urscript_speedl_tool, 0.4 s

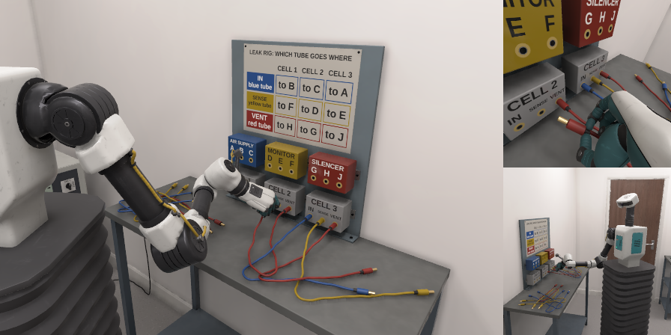R 52 553 1069, 15 86 48, 96 -2 -26, 0, tips 18 35 106, 19 55 108, 7 45 63, -10 42 57, -22 41 51. Base. Camera 636, 0 36 93, 100 -1 0

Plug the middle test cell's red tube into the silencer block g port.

speedl(in_tool([0.044, 0.179, -0.126, -0.33, 0.22, 0.54]), a=5)
rq_move(255)
set_thumb([0.000, 0.000, 0.000])
set_index([0.000, 0.000, 0.000])
set_middle([0.000, -0.001, 0.003])
set_ring([0.000, 0.000, 0.000])
set_little([0.000, 0.000, 0.000])
set_base([0.000, 0.000, 0.000])
